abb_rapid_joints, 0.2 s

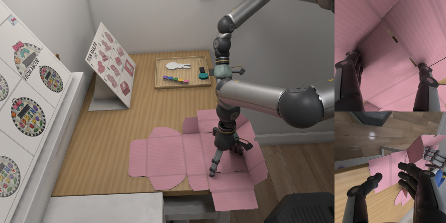R joints 81 65 -106 100 -45 20 32, 491 -251 73, 3 58 -82, -8 82 57, 36, tips 0 -28 145, 23 26 146, 0 26 146, -23 26 147. L joints 81 15 -107 81 -69 -5 23, 530 59 17, 0 -1 -100, 69 73 -1, 126, tips 0 77 144, 23 -74 146, 0 -74 147, -23 -74 147. Torso joints 770. Base. Camera 700 901 890, 2 -80 -60, -100 1 -6
T_ROB_R: MoveAbsJ [81.0,64.9,-105.9,99.6,-45.2,20.4,32.3], vmax, fine, tool0;
T_ROB_R: g_MoveTo 36.2;
T_ROB_R: Set_thumb [0.0,-27.7,144.7];
T_ROB_R: Set_index [23.0,26.0,146.2];
T_ROB_R: Set_middle [0.0,26.2,146.3];
T_ROB_R: Set_ring [-23.0,26.4,146.9];
T_ROB_L: MoveAbsJ [81.5,15.3,-106.6,81.0,-69.5,-5.0,22.7], vmax, fine, tool0;
T_ROB_L: g_MoveTo 126.1;
T_ROB_L: Set_thumb [0.0,76.5,144.4];
T_ROB_L: Set_index [23.0,-74.4,146.5];
T_ROB_L: Set_middle [0.0,-74.2,146.7];
T_ROB_L: Set_ring [-23.0,-74.3,146.8];
Set_torso [770.0];
Set_base [0.0,0.0,0.0];

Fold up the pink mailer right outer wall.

T_ROB_R: MoveAbsJ [77.7,67.2,-106.9,98.5,-41.4,21.4,26.5], vmax, fine, tool0;
T_ROB_R: g_MoveTo 36.4;
T_ROB_R: Set_thumb [0.0,-27.3,144.8];
T_ROB_R: Set_index [23.0,25.4,146.2];
T_ROB_R: Set_middle [0.0,26.3,146.2];
T_ROB_R: Set_ring [-23.0,26.3,147.0];
T_ROB_L: MoveAbsJ [80.4,14.6,-107.6,79.7,-68.6,-5.8,22.3], vmax, fine, tool0;
T_ROB_L: g_MoveTo 117.7;
T_ROB_L: Set_thumb [0.0,69.5,147.4];
T_ROB_L: Set_index [23.0,-66.4,149.5];
T_ROB_L: Set_middle [0.0,-70.6,147.7];
T_ROB_L: Set_ring [-23.0,-72.2,147.8];
Set_torso [768.9];
Set_base [0.1,-0.1,0.0];
